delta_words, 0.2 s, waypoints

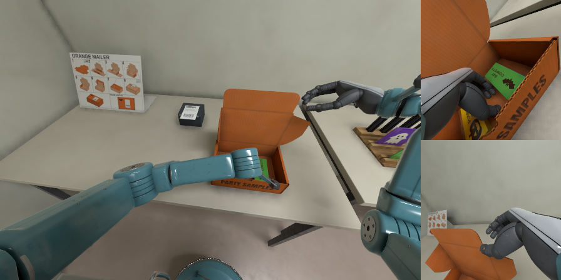R 287 223 356, -85 50 16, 13 -8 99, 26, tips 15 27 124, 21 67 125, 4 68 125. L 142 485 285, 1 100 0, -37 0 -93, 25, tips 14 -26 123, 21 -65 124, 4 -67 124. Base. Head 5 47. Camera 502, 0 73 68, 100 0 0

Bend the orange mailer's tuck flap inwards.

R left 24 up 2 away 5 tipaway 0 close 1t500501500i500500500m500499500 L left 2 down 11 away 1 tipaway 0 close 2t502497501i500498500m500498501 B500500500
